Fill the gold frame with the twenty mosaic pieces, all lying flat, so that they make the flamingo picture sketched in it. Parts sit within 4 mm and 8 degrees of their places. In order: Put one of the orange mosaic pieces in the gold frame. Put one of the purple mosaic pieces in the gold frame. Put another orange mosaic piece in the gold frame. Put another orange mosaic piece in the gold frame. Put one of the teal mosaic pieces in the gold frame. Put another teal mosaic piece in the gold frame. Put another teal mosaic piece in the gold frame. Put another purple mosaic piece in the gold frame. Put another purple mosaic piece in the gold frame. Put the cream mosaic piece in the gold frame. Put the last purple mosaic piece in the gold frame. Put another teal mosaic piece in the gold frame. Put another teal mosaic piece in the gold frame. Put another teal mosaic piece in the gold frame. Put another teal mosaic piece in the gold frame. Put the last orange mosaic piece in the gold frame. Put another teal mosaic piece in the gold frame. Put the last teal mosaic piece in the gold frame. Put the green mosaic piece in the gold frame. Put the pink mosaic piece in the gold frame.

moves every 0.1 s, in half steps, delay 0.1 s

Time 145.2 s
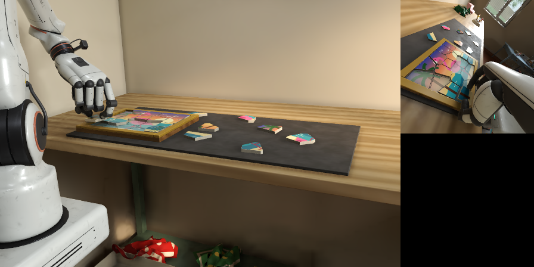C517 R422568510501600500585499447021t524537655i525594657m509564589r486561580l469559572e408462430

hold
hold
R503500499
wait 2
R502498496
hold
R501502498
R501508498497500501500
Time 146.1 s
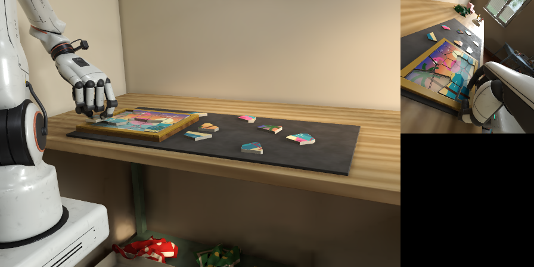C517 R422569510500600500585499447021t524537655i525594657m509564589r486561580l469559572e408462430

R501512498
R503512499
R501508498
R501504498t501507498i501493497
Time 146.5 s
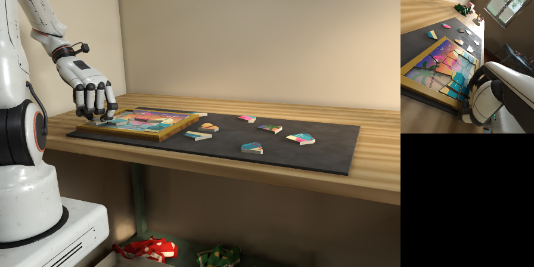C517 R422571510500600498585499447021t524537655i525594657m509564589r486561580l469559572e408463432

R501502498t500502499i500498499
Rt500499500i500501500
Rt500498500i500502500
Rt500497500i500503500
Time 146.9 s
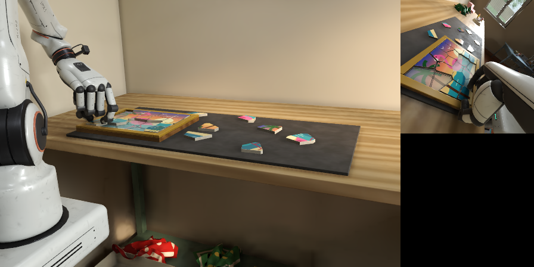C517 R422572510500600498585499447021t524537655i524594657m509564589r486561580l469559572e408463433

Rt500499500m500499505r500498503l500499502
Rm500499508r500499505l501497508
Rt500501500m500499508r500498505l500499506
Ri499500500m500500509r500498509l501499504
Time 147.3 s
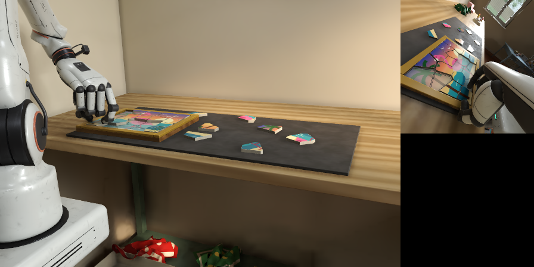C517 R422572510500600498585499447023t524535655i524597657m509563593r486559582l469558575e408463432

Rm500500508l501498504
Rm500499507r500499506l502498504
Rr500500503l501499504
Rr500500502
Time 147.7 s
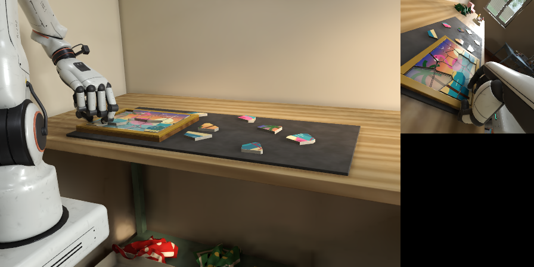C517 R422572510500600498585499447023t524536655i524597657m509562604r486557591l470555582e408463432

R501498498l500500502
R501490498r500500501
R503484497
R511482494
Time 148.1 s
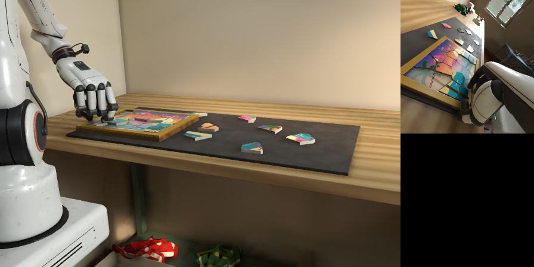C517 R422571510500600499585499447022t524536655i524597657m509562605r486557594l470555584e408463432

R523484488500498500500t499498500i500503500
R543490478500494500500t499497500i500504500
R563494467500492500500
R581498458500490500500
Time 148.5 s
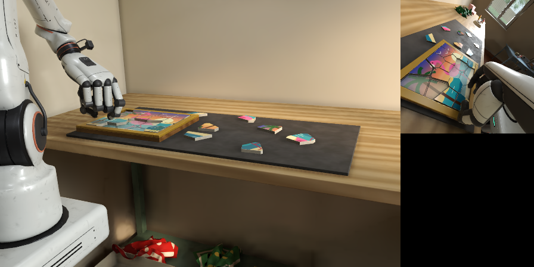C517 R429568506500600498586499449026t524534655i524600657m509562605r486557594l470555584e409461428

R593498455500488500500
R599498451501488498500
R600498449501488498500
R600498449501488498500
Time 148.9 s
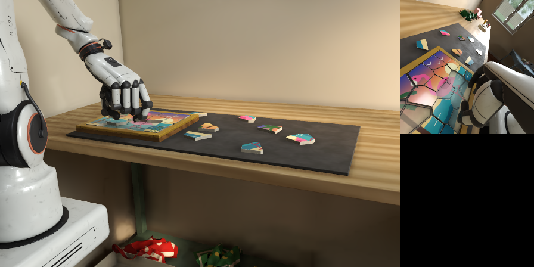C517 R449568497499600499590501457027t523533655i524601657m509562605r486557594l470555584e413459416

R602498450502488496500
R599498451500488496500
R599498451500488496500
R599498453500490496500
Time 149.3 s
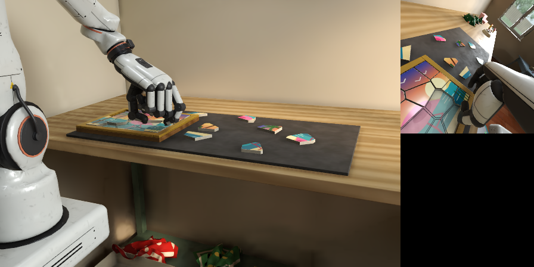C517 R470568486498600499594502466027t523533655i524601657m509562605r486557594l470555584e413458404

R599498451500490496500
R601500452500488496500
R602500450500488496500
R599498451500488496500
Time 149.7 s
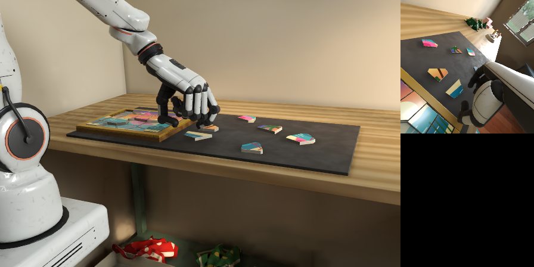C517 R492568476498600499597502475027t523533655i524601657m509562605r486557594l470555584e410458401

R599496451500488496500
R601498452500488496500
R599498453500490496500
R587498459501490494500
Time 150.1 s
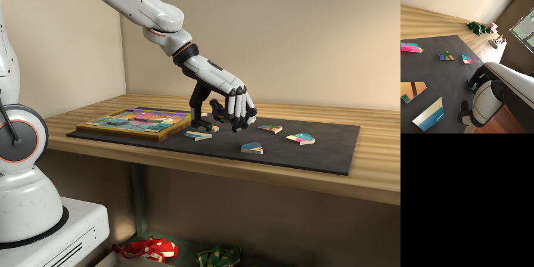C517 R514568465498600499599502485027t523533655i524601657m509562605r486557594l470555584e411458403

R571500464501492494500
R549508474500496496500
R531516486501498498500
R513512495
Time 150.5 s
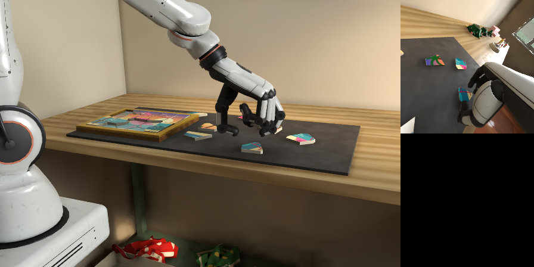C517 R527570458499600500599501490027t523533655i524601657m509562605r486557594l470555584e416458407

hold
R500498500499500497500
hold
hold
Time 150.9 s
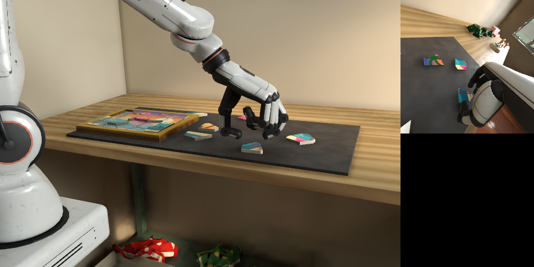C517 R528571458500600500600500490027t523533655i524601657m509562605r486557594l470555584e417458408

R498506499
R498514499
R499520502501500498500
R499520502
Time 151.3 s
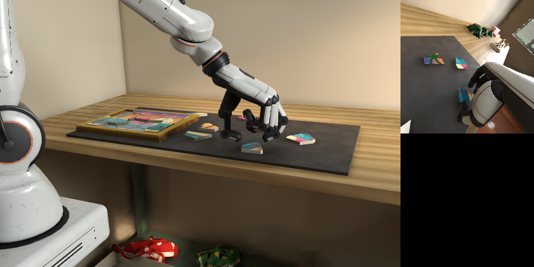C517 R528573458500600500600500490027t523533655i524601657m509562605r486557594l470555584e418458408

R498514499
R500508500
R501504498
hold
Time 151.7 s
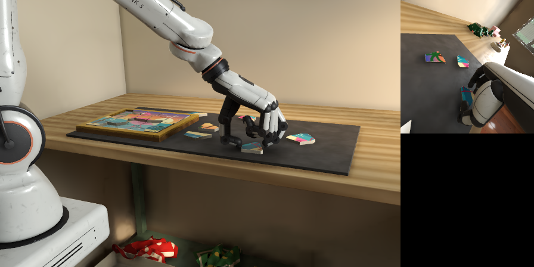C517 R528576458500600500600500490027t523533655i524601657m509562605r486557594l470555584e419459409

hold
Rt501506500i500498500
Rt501508500i500496500
hold
Ri500494500
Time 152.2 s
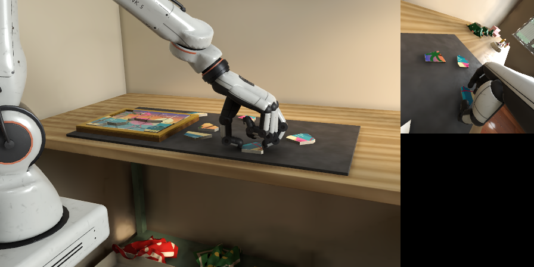C517 R528576458500600500600500490022t524537655i524599657m509562605r486557594l470555584e419459409

Rt500500499i501497499
Rt500503497i501494497m500500497r500501497l501501497
Rt500507496i501492496m500499495r500500496l501501496
Rr500500496
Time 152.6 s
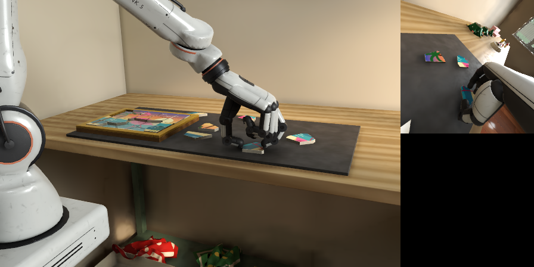C517 R528576458500600500600500490021t524537655i524597657m509562603r486557592l470556583e419459409

Rt501509497m500500495r500500496l501501496
Ri501492497m500500495r500500496
Rr500500496l501501497
Rm500500496r500501496l500501497
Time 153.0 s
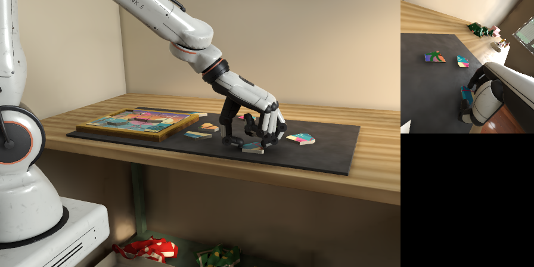C517 R528576458500600500600500490021t524537655i524597656m509561597r486557587l470557578e419459409

Rm500500496r500501496l500501497
hold
Rm500501496r499501496l500501497
R497498501
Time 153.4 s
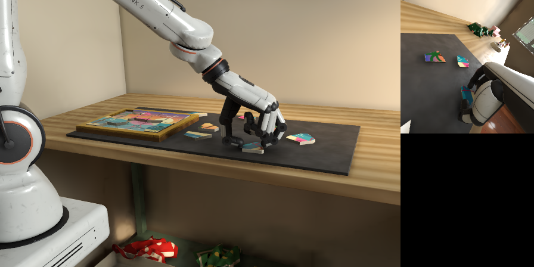C517 R528576458500600500600500490021t524537655i524597656m509561593r486558583l470558575e419459409

hold
Rm500502498r500502498l500501499
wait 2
R498484499
R497468501
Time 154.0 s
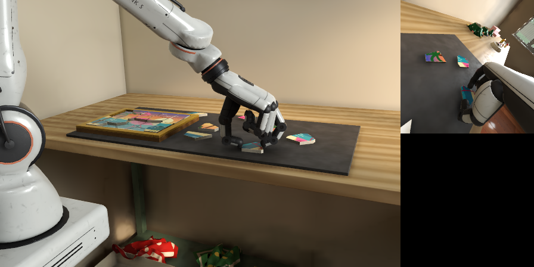C517 R528576458500600500600500490022t524537655i524597656m509564589r486560580l469560572e419459409

R489462506500502500500
R476468513500508500500
R453480527500516500500
R430492538499522502500
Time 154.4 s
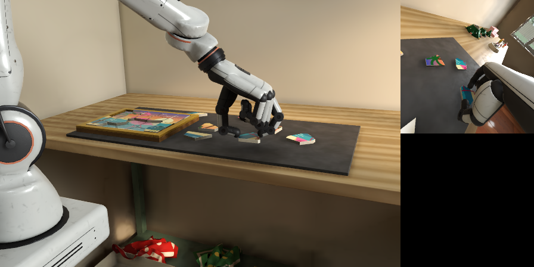C517 R526569459501600500599499487022t524537655i524597656m509564589r486560580l469560572e415458407

R407500550499528502500
R392502558499534502500
R386502562499536502500
R386504562500536504500
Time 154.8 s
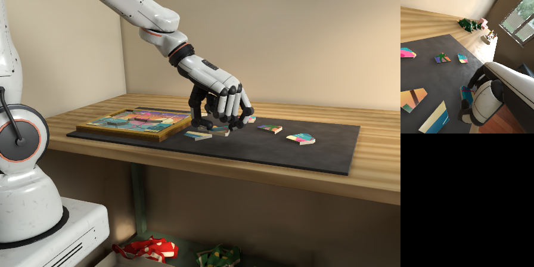C517 R507568470502600500594498467022t524537655i524597656m509564589r486560579l469560572e413458405

R386502562500536504500
R386502562500536504500
R386500562499536506500
R386500562499536506500
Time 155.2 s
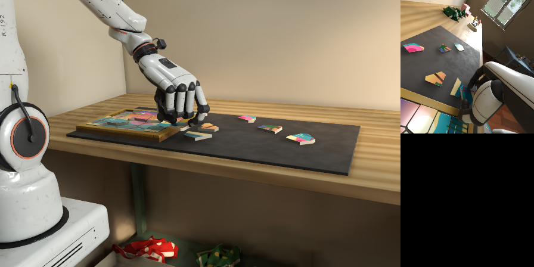C517 R483568483503600500582497442022t524537655i524597656m509564589r486560579l469560572e416459412

R383498563500536504500
R387498560502536505500
R402500552502532505500
R421502543500526504500
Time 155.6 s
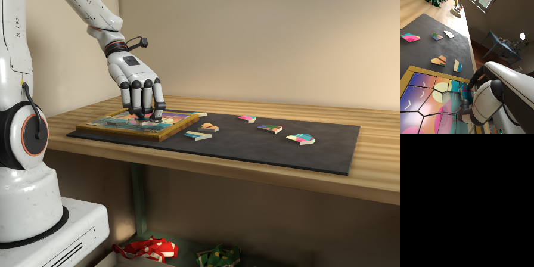C517 R458567497503600500563498422022t524537655i524597656m509564589r486560579l469560572e416461427

R445504530500518504500
R466506517502510505500
R485504509502504505500
hold
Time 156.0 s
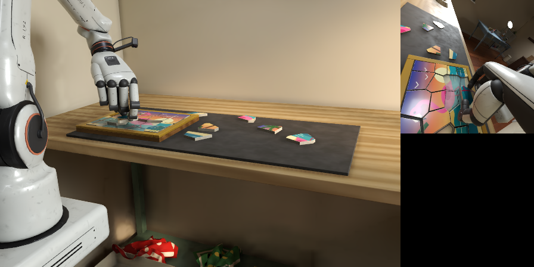C517 R445568504502600499551498414022t524537655i524597656m509564589r486560579l469560572e415464436

R501500498
hold
hold
R503502499
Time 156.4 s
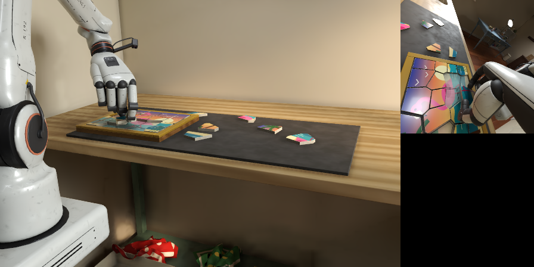C517 R444569504501600500550499413022t524537655i524597656m509564589r486560579l469560572e415464436

R503506499
R501510498
R501512498
R501510498
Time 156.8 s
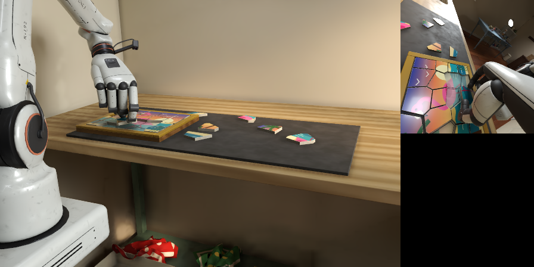C517 R445570504501600500550499414022t524537655i524597656m509564589r486560579l469560572e415464437

R502506496t500507498i501494498
Rt500502499i500498499
Rt500499500i500501500
Rt500498500i500502500
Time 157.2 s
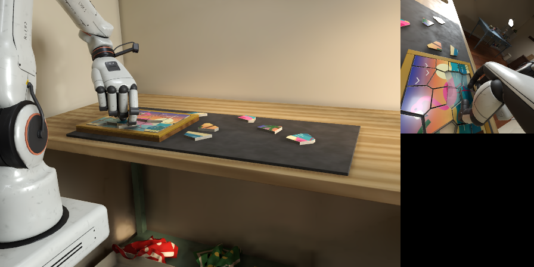C517 R445572504501600500550499414023t524537655i524597656m509564589r486560579l469560572e415464437

Rt500497500
Ri500502500m500499505r500499502l501498503
Rm500498510r500499505l500498505
Rm500498512r500496507l501497508
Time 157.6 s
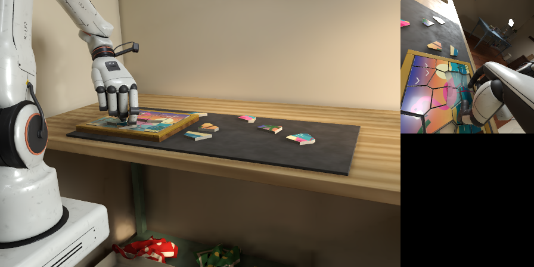C517 R445572504501600500550499414025t524534655i524599656m509564589r486560580l469560572e415464437

Rm500499510r500498509l501498507
Rm500500507r500500506l500500504
Rr500501505l500500502
Rr500500503l500500502
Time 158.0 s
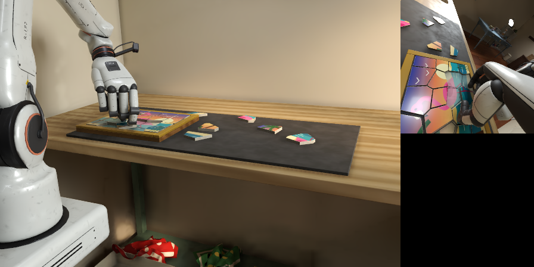C517 R445572504501600500550499414026t524533655i524600656m509562603r486557590l469556581e415464437

Rm500500501r500500503
Rr500500502l501500502
Rl501499502
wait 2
R501490498
